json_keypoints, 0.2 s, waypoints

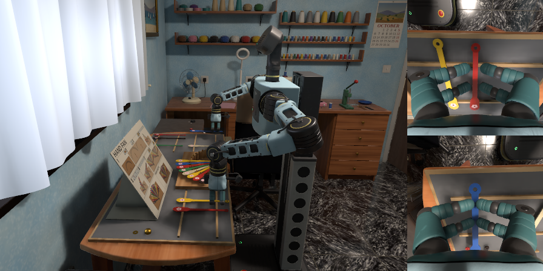R 299 -456 53, 0 1 -100, 2 100 1, 1, tips 19 -9 108, 19 9 108, -19 9 109, -19 -9 108. L 299 392 45, 0 0 -100, -1 100 0, 13, tips 19 15 109, 19 -14 109, -19 -15 109, -19 14 109. Base. Camera 320 1376 662, 3 -95 -32, -100 -3 1
{"right": {"points": [298.8, -457.2, 172.8, 299.2, -467.0, 52.8, 299.5, -446.0, 52.9], "thumb": [18.6, -8.5, 107.9], "index": [18.6, 8.7, 108.1], "middle": [-18.6, 9.0, 108.5], "ring": [-18.6, -9.1, 108.3]}, "left": {"points": [298.3, 391.3, 165.1, 298.4, 408.1, 45.2, 298.6, 375.1, 45.1], "thumb": [18.6, 14.7, 108.9], "index": [18.6, -14.5, 109.0], "middle": [-18.6, -14.8, 109.1], "ring": [-18.6, 14.5, 108.8]}, "base": [0.0, 0.0, 0.000]}

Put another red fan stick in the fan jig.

{"right": {"points": [303.3, -389.3, 186.5, 302.8, -396.3, 66.3, 303.6, -376.3, 66.8], "thumb": [18.6, -5.8, 106.6], "index": [18.6, 4.7, 105.4], "middle": [-18.6, 4.2, 105.6], "ring": [-18.6, -4.2, 104.7]}, "left": {"points": [298.5, 391.4, 165.1, 298.6, 408.3, 45.1, 298.8, 374.9, 45.1], "thumb": [18.6, 14.6, 108.9], "index": [18.6, -14.7, 109.1], "middle": [-18.6, -15.1, 109.3], "ring": [-18.6, 14.4, 108.9]}}
